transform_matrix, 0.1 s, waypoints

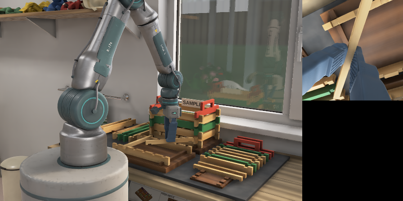R 421 56 119, 0 0 -100, 35 94 0, 11. Base. Camera -356 -987 526, 54 82 -18, 84 -55 1
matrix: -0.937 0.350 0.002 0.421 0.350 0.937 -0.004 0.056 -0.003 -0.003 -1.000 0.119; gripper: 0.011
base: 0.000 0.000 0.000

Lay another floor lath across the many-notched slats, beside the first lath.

matrix: -0.992 0.124 -0.001 0.413 0.124 0.992 0.008 0.111 0.002 0.008 -1.000 0.121; gripper: 0.000
base: 0.001 0.000 0.000
